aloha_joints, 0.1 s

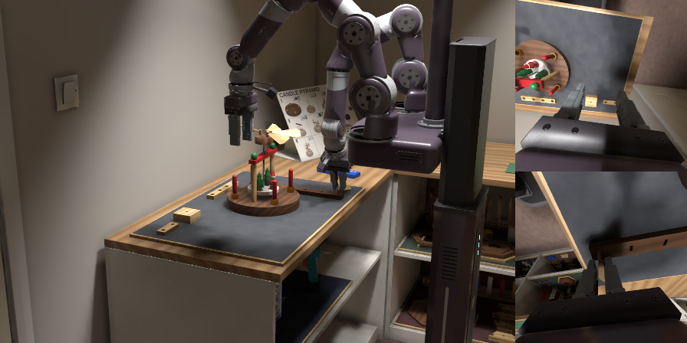R joints -15 7 92 77 -67 21 171, 275 -209 55, 0 -35 -94, 100 1 0, 17. L joints 5 16 17 108 0 39 -9, 418 219 291, 0 0 -100, 6 100 0, 57. Torso joints 773. Base. Camera -410 1840 728, 42 -87 -28, -90 -43 0
[0.087, 0.273, 0.301, 1.884, 0.007, 0.679, -0.152, 0.61, -0.259, 0.125, 1.610, 1.351, -1.175, 0.371, 2.990, 0.18, 0.773, 0.000, 0.000, 0.000]

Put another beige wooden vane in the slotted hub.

[0.087, 0.273, 0.301, 1.884, 0.007, 0.679, -0.152, 0.61, -0.259, 0.115, 1.627, 1.343, -1.186, 0.367, 2.999, 0.18, 0.773, 0.000, 0.000, 0.000]
